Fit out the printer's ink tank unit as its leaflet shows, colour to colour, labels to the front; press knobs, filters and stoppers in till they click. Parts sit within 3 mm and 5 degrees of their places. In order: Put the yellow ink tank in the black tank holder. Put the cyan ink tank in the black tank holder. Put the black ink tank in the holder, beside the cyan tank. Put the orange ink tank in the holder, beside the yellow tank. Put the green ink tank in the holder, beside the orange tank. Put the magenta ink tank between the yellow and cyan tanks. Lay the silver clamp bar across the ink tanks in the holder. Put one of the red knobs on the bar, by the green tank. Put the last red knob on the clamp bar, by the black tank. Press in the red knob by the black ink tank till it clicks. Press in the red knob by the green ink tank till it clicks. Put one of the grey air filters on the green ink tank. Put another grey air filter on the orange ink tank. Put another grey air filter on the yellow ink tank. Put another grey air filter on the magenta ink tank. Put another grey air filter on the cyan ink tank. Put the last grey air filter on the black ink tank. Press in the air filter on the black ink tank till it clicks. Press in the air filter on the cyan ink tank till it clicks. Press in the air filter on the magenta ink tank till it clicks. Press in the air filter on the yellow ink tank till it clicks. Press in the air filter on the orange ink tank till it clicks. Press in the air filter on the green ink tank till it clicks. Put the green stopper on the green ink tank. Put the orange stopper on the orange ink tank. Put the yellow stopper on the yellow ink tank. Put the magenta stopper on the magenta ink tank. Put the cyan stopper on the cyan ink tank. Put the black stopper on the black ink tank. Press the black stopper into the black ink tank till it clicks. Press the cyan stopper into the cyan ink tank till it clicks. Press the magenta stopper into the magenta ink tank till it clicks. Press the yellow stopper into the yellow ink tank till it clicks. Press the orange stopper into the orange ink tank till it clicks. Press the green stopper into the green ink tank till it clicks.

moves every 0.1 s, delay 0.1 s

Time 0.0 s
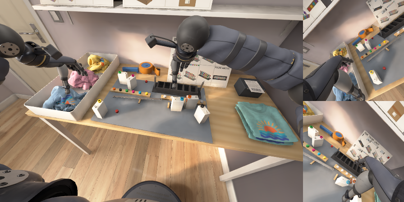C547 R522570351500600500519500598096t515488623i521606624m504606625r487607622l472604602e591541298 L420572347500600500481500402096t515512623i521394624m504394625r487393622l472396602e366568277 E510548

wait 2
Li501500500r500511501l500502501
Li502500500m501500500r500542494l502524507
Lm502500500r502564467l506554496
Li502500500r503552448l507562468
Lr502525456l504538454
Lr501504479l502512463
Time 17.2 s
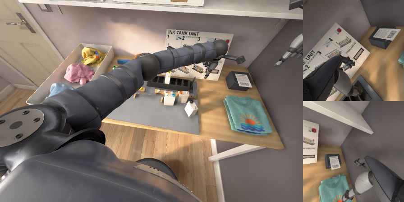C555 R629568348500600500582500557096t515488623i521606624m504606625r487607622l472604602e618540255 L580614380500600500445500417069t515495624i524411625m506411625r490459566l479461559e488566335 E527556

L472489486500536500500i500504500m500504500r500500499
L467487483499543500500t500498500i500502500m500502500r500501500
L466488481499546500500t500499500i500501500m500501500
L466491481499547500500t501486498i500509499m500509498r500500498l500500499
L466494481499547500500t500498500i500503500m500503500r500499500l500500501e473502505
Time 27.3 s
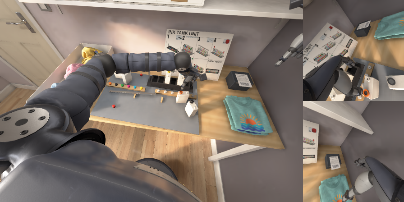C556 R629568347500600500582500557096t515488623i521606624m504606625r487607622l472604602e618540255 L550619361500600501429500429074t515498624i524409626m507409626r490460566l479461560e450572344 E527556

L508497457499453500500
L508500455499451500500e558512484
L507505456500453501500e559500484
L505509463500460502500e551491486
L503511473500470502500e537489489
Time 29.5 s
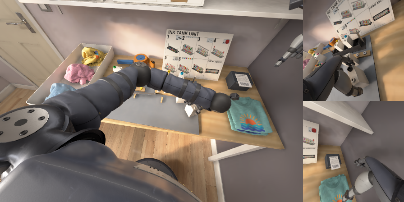C556 R629568347500600500582500557096t515488623i521606624m504606625r487607622l472604602e618540255 L554633333500600500527500404073t515497625i524410626m507410626r490460566l479461560e485575334 E527556

Li500504500m500505500
Lt500496500i500504500m500505500
Lt500496500i500505500m500505500
Lt500496500m500505500
Lt500496500i500505500m500505500
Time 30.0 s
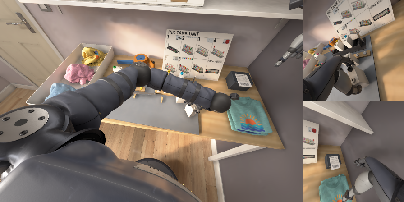C556 R629568347500600500582500557096t515488623i521606624m504606625r487607622l472604602e618540255 L554633333500600500527500404059t515491625i524416625m507417626r490460566l479461560e485575334 E527556

Lt500501500i500505500m500500499
Lt500501500i500500499m500501500
Lt501486499i500505500m499507499r500500499l500500499
Lt502471496i499511499m499514497r500500497l500500497
Lt503462492i499517498m499518495
L500497500t502464492r500500497l501500497
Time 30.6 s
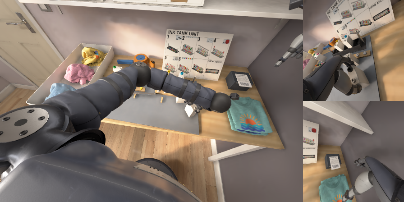C556 R629568347500600500582500557096t515488623i521606624m504606625r487607622l472604602e618540255 L554633333500600500527500404055t515489624i524419625m506419625r490460565l479461559e485575334 E527556

L500493500t502463491i498519497m500520495r500500497l501499498
L500482503500501500500l501499498e500484506
L500469507500502500500r500500497l500500498e500464511
L500456514500504500500e497453513
L500449522500505500500i499519497r500499497l500500498e491457512
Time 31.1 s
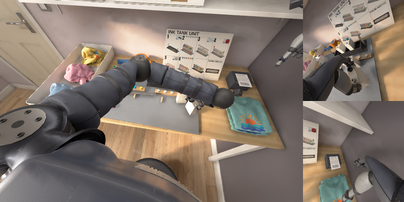C556 R629568347500600500582500557096t515488623i521606624m504606625r487607622l472604602e618540255 L554625334500600500525500403054t515488625i523419625m506419625r490460560l479460555e485567336 E527556

L501453531499508500500e485466511
L502464542499511500500
L502481551500513500500r500499498l500499498
L502499557500515500500
L502514559500516500500
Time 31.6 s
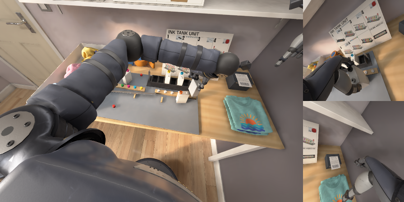C555 R629568348500600500582500557096t515488623i521606624m504606625r487607622l472604602e618540255 L556605353500600500509500400054t515488625i524419625m507419625r490459557l479460552e478551342 E527556

L502525558501515500500r499499499l500499499
L501529551501513499500
L501530541501511499500
L501525528501508499500
L500518514
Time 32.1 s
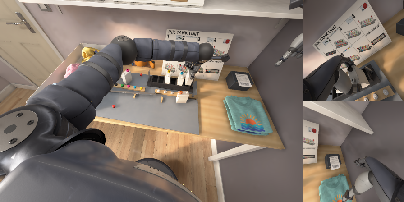C556 R629568347500600500582500557096t515488623i521606624m504606625r487607622l472604602e618540255 L557616381500600499484499401054t515488625i524419625m507419625r490458556l478458551e473557343 E527556

L500510504501501500500
L500505500
hold
hold
hold
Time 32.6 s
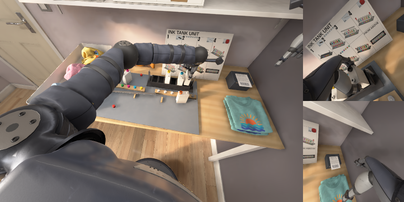C556 R629568347500600500582500557096t515488623i521606624m504606625r487607622l472604602e618540255 L557622385500600500480500402054t515488625i524419625m507419625r490458556l478458551e474560343 E527556

L500500500
L501500500
L502502500
L502505500
L501508500
L500511500
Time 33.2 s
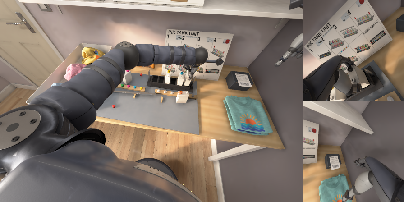C556 R629568347500600500582500557096t515488623i521606624m504606625r487607622l472604602e618540255 L558623385500600500480500402054t515488625i524419625m507419625r490458556l478458551e474561342 E527556

L500514500
L500515500
L500513500
L500510500
L500505500
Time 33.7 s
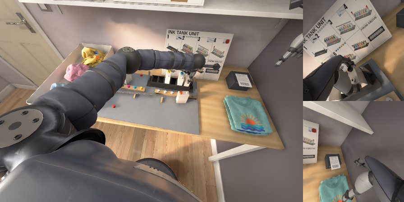C556 R629568347500600500582500557096t515488623i521606624m504606625r487607622l472604602e618540255 L558630385500600500480500402054t515488625i524419625m507419625r490458556l478458551e475565341 E527556

hold
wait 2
Lt502481498i499510499m500511498
Lt501500500i500501500m500501500
Lt500501500i500498500m500499500
Lt500502500i500497500m500497500
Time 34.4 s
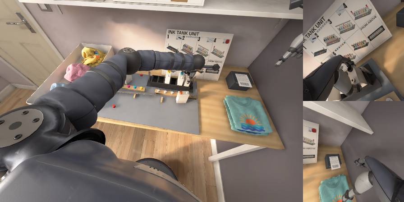C555 R629568348500600500582500557096t515488623i521606624m504606625r487607622l472604602e618540255 L558631385500600500480500402056t515490625i524419626m507419626r490458556l478458551e476566341 E527556

Lt500503500i500496500m500496500
Lt500507500i500493500m500492500r500501502l500501501
Lm500494500r500502506l501503503
Lt501503500i500497500m500497500r500501505l500501504
L500496499t501499500l501501503e499494501
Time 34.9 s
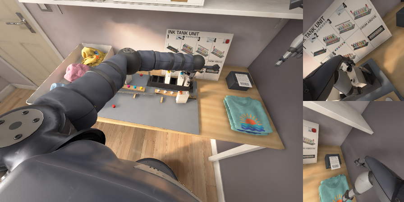C556 R629568347500600500582500557096t515488623i521606624m504606625r487607622l472604602e618540255 L558631385500600500480500402071t514497625i524411626m507411626r490459559l478460553e476566341 E527556

L500489499r500500502l501500506
L498479497500495500500t500501500i500498500m499498500r500500502
L496471492500486500500r500500502
L494472485500475500500r500500502
L491480478499465500500r500500502e518491495
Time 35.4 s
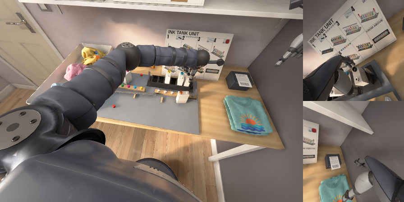C556 R629568347500600500582500557096t515488623i521606624m504606625r487607622l472604602e618540255 L556621382500600500500500400073t515497625i524409626m506409626r490459564l479461559e477560342 E527556

L490490472499457500500r500500502e525497490
L489496471500453501500e529504486
L488501470500452501500e530509484
L488502470500452501500e528505484
L488503470499452501500e525497485
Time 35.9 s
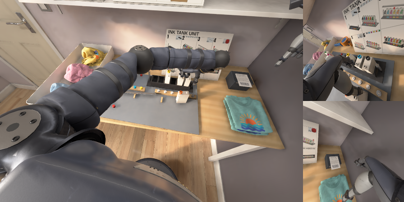C556 R629568347500600500582500557096t515488623i521606624m504606625r487607622l472604602e618540255 L551618368501600500567500426074t515497625i524409626m506409626r490459565l479460559e487561337 E527556

L488503470499452501500e522491488
L489505473500457501500e515489491
L491508478500464500500e509493495
L494509485499475500500e505499496
L496510492499487500500e503504498
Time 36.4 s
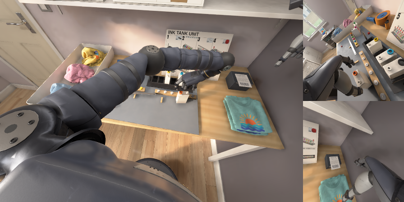C555 R629568347500600500582500557096t515488623i521606624m504606625r487607622l472604602e618540255 L545622354500600500600500495074t515497625i524409626m506409626r490459565l479460559e496559331 E527556

L498508497499495500500
hold
hold
hold
L500503500
L500508500
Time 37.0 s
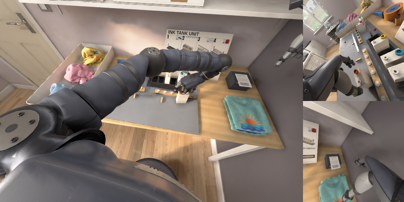C556 R629568347500600500582500557096t515488623i521606624m504606625r487607622l472604602e618540255 L545624354500600500600500499074t515497625i524409626m506409626r490459565l479460559e497559331 E527556

L500515500
L500519501
L500518500
L500513500
L499506500
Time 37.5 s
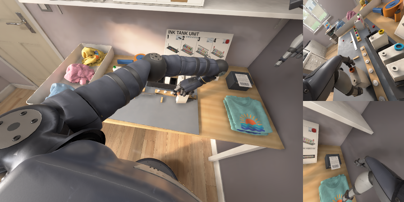C556 R629568347500600500582500557096t515488623i521606624m504606625r487607622l472604602e618540255 L545631354500600499600500499074t515497625i524409626m506409626r490459565l479460559e498564329 E527556

L499502500501500500500
L500500500
hold
Lt500497500i500504500m500504500
Lt500496500m500505500
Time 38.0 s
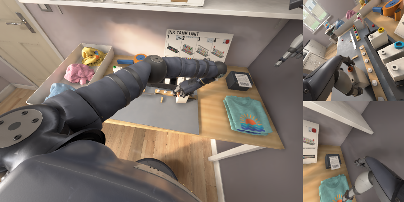C556 R629568347500600500582500557096t515488623i521606624m504606625r487607622l472604602e618540255 L545633354500600500600500499073t515497625i524409626m506409626r490459565l479460559e498565329 E527556

Li500504500
Lt500496500i500504500m500505500
Lt500496500i500505500m501505500
Lm501505500
Lt500496500i500505500m500505500
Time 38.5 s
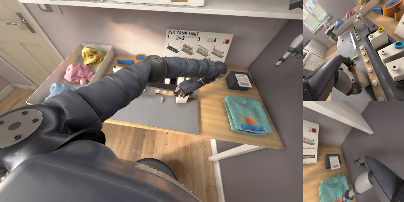C556 R629568347500600500582500557096t515488623i521606624m504606625r487607622l472604602e618540255 L545633354500600500600500499060t515492625i524416626m506417626r490459565l479460559e498565329 E527556

Li500505500m500501500
Lt500501500
Lt501488499i499505499m500506498l500500499
Lt502473496i499511498m499513496r500500497l500500497
Lt503462492i498516497m499518495
L500499500i498517498r500500497
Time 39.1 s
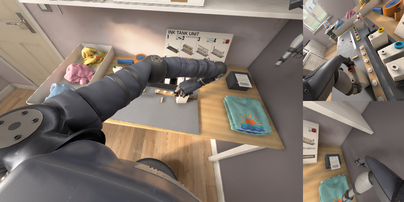C556 R629568347500600500582500557096t515488623i521606624m504606625r487607622l472604602e618540255 L545633354500600500600500499055t515490624i524420625m506420625r490459565l479460558e498565329 E527556

L500495500t502462491i498519497m500519495r500500497l501499498
L499489501500501500500t502463491l501499498
L495479506500507500500r500500497l501499498
L490470513500516500500i499519497r500499497l500500498
L482463522500528500500e469467524
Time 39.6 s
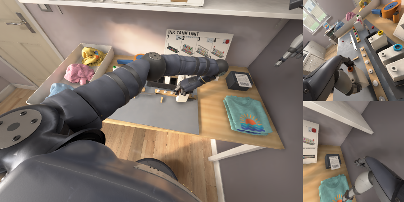C556 R629568347500600500582500557096t515488623i521606624m504606625r487607622l472604602e618540255 L544628355500600500600500495054t515489624i523420625m506420625r490459560l479459555e496562331 E527556

L476462529499538500500r500499497l500500498
L472461534499544501500
L472462536500546501500
L472466536500547500500r500499499l500499499e438465515
L472474535500547500500e435473510
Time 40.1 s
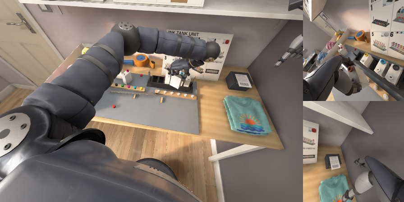C556 R629569347500600500582500557096t515488623i521606624m504606625r487607622l472604602e618540255 L531607372500600500568500427054t515489624i524420625m507420625r490458557l479459552e467541345 E527556

L472486535500547500500e432485505
L472499535500546500500e435497501
L475517531500540500500e446510499
L481531525500532500500e461517498
L489541515500521500500e479520499
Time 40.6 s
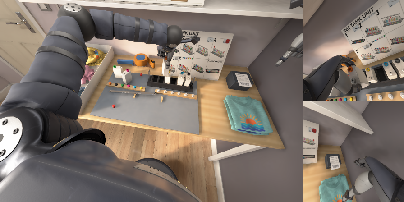C556 R629568347500600500582500557096t515488623i521606624m504606625r487607622l472604602e618539255 L518604389500600500500500400054t515489624i524420625m507420625r490458556l478458551e441538347 E527556

L495542508500510500500e492521500
L499532503500503499500e500516501
L500519500
L500507500501500500500
hold
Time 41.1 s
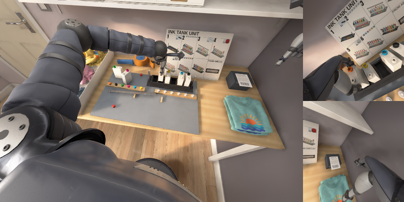C556 R629568347500600500582500557096t515488623i521606624m504606625r487607622l472604602e618539255 L515621393500600500480500402054t515489624i524420625m507420625r490458556l478458551e436546346 E527556

L500500500
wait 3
L501500500
L501502500
L502505500500499500500
L501508500
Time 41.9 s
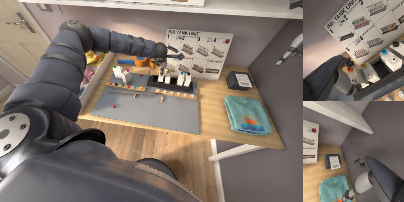C556 R629568347500600500582500557096t515488623i521606624m504606625r487607622l472604602e618539255 L515622394500600500480500402054t515489624i524420625m507420625r490458556l478458551e437547347 E527556

L500511500
L499514500
L500515500
L500513500
L500510499
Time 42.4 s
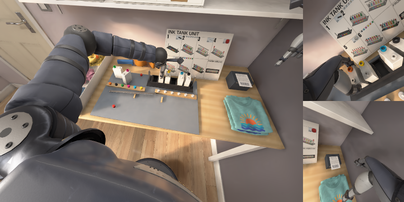C556 R629568347500600500582500557096t515488623i521606624m504606625r487607622l472604602e618539255 L516628394500600500481500402054t515489624i524420625m507420625r490458556l478458551e438550347 E527556

hold
hold
L500502500t502472495i499514498m499514497
Lt500490499i500505499m500505499
Lt500501500i500499500m500499500
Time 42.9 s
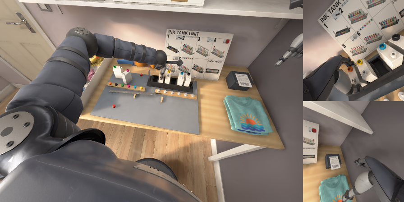C555 R629568348500600500582500557096t515488623i521606624m504606625r487607622l472604602e618540255 L516631394500600500481500402054t515489624i524420625m506420625r490458556l478458551e439552347 E527556

Lt500502500i500498500m500498500
Lt501503500i500497500m500497500
Lt501503500i500496500m500496500
Lt501507500i500492500m500492500r500501502l500501501
Lt500504500i500495500m500495500r500502506l501502505
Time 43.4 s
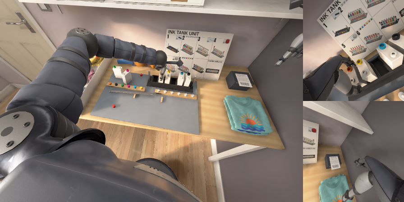C556 R629568347500600500582500557096t515488623i521606624m504606625r487607622l472604602e618540255 L516631394500600500481500402061t515493624i524416625m506416625r490458556l478458551e439552347 E527556

Lt500502500r500500505l500501504
Lt500499500r500501503l500501503
L500498500r500500502l500500502
L499493500t500499500
L496487501500498500500t500502500i499497500m500498500r500499503e497491500
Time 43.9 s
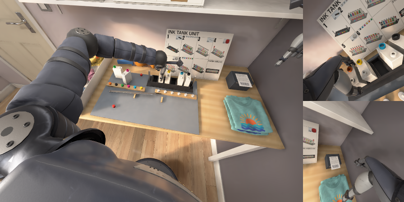C556 R629568347500600500582500557096t515488623i521606624m504606625r487607622l472604602e618539255 L516631394500600500481500402070t515496624i524411625m507411625r490459562l478460556e439552347 E527556

L486482503500492500500r500500502l500500502e491488499
L474479505500485500500i500498500m500498500r500500502e484488497
L459483508500477499500e479491496
L448488511500471499500r500501501l501500501e477495495
L442492512499467500500r500501501e479498495
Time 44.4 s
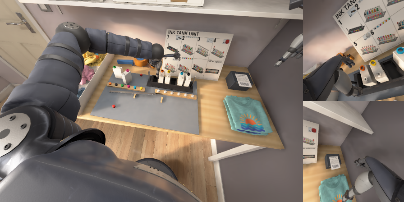C555 R629568348500600500582500557096t515488623i521606624m504606625r487607622l472604602e618540255 L505623396500600501502501400074t515498624i524409625m507409625r490459565l478460559e432547346 E527556

L441492512499466501500l501501501e482498495
L441493513500466501500e484497495
L440494513500465501500e485500495
L440495513500465500500e486501495
L440499512500466500500e489501496
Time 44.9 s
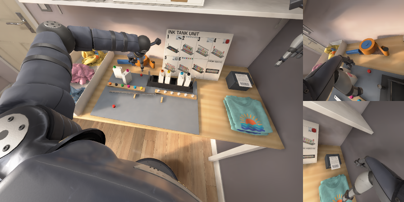C556 R629568347500600500582500557096t515488623i521606624m504606625r487607622l472604602e618540255 L474618403500600500559500420074t515498624i524409625m507409625r490460566l479461560e422546343 E527556

L441502512499466501500
L443505512499467501500
L453508510500473501500
L465510507500480500500
L480510504500488500500
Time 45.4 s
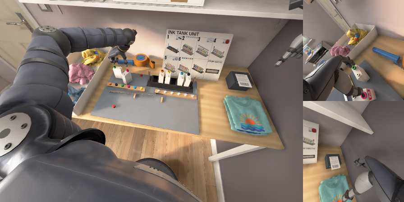C556 R629568347500600500582500557096t515488623i521606624m504606625r487607622l472604602e618540255 L444620410500600500594500467074t515498624i524409625m507409625r490460566l479461560e418549342 E527556

L491509501500495501500
hold
L500501500
hold
hold
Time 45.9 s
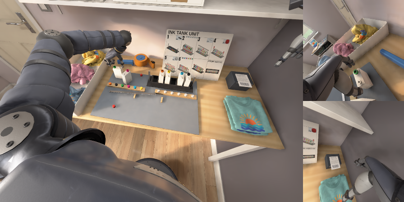C556 R629568347500600500582500557096t515488623i521606624m504606625r487607622l472604602e618540255 L439624411500600500597500477074t515498624i524409625m507409625r490460566l479461560e419551342 E527556

L500504500500499500500
L500509500
L500515500
L500519500e505504501
L500517499e505505502
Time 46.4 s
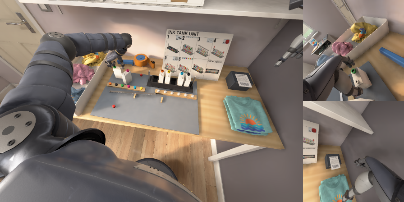C556 R629568347500600500582500557096t515488623i521606624m504606625r487607622l472604602e618540255 L439628411500600500598500478074t515498624i524409625m507409625r490460566l479461560e420553342 E527556

L500512499e503505501
L500507499
hold
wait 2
Lt500495500i500506500m500505500
hold
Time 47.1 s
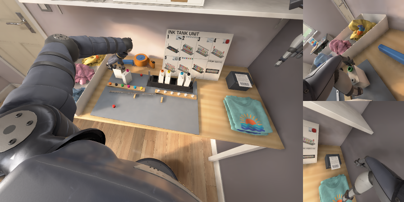C556 R629568348500600500582500557096t515488623i521606624m504606625r487607622l472604602e618540255 L439633411500600500598500478074t515498624i524409625m507409625r490460566l479461560e422555343 E527556

Lt500495500i500506500m500505500
Lt500495500i500505500m500505500
Lt500495500i500505500m500505500
Li500505500m500505500
Lt500501500i500501500m500505500
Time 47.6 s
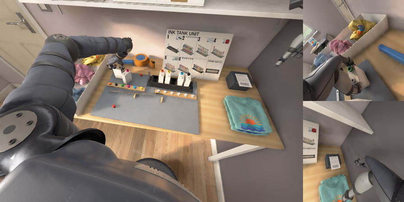C556 R629568347500600500582500557096t515488623i521606624m504606625r487607622l472604602e618540255 L439633411500600500598500478058t515491624i524418625m506417625r490460566l479461560e422555343 E527556

Lt500499500m500501500
Lt501485499i499507500m500505499r500500499l500499499
Lt502470495i499514498m499511497r500500497l500500497
Lt503462491i498518497m499516495
Lt502464492m499517496r500500497l501500497
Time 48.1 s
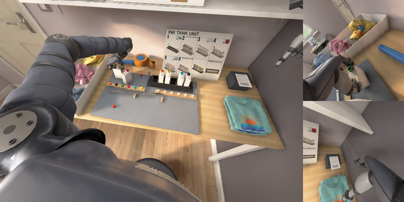C556 R629568347500600500582500557096t515488623i521606624m504606625r487607622l472604602e618540255 L439633411500600500598500478054t515488624i524419625m506419625r491460564l479461557e422555343 E527556

L500497500t502463491i498520496m500519495r500500497l501499497
L500492500
L502481500500501500500t503463491i499520497r500500497l500500498
L506467499500503500500r499500497l500500498
L512455497500508499500
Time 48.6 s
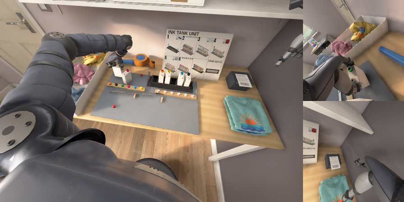C556 R629568347500600500582500557096t515488623i521606624m504606625r487607622l472604602e618540255 L440625411500600500597500476054t515489624i524420625m507420625r491460559l479460554e420551342 E527556

L519447495500513500500e489474495
L528450493500519500500m499518496r500499498l500499498
L539459491500526500500
L549472490500533500500
L557484488500539500500r500498499l500499499
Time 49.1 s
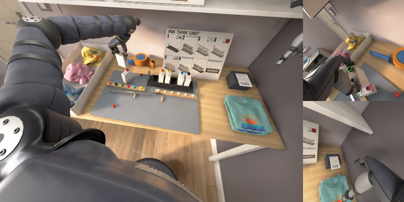C555 R629567348500600500582500557096t515488623i521606624m504606625r487607622l472604602e618539255 L454603407500600500584500445054t515489624i524420625m506420625r490460557l479459551e415541340 E527556

L561492487500542500500e504492501
L563494486500543500500e508493503
L563496486500542499500e510496504
L561500487500541499500e512501505
L554511489500537499500e514505506
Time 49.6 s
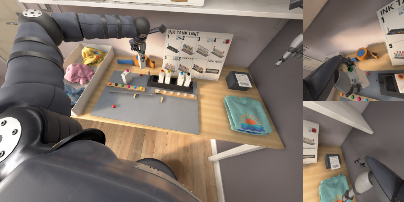C555 R629568347500600500582500557096t515488623i521606624m504606625r487607622l472604602e618540255 L486600400500600500522500402054t515489624i524420625m506420625r490458556l478458551e418539341 E527556

L543527491500530499500e513511506
L530540494500520499500e513516506
L517546497500511499500e511519505
L508540499500506499500
L502527499
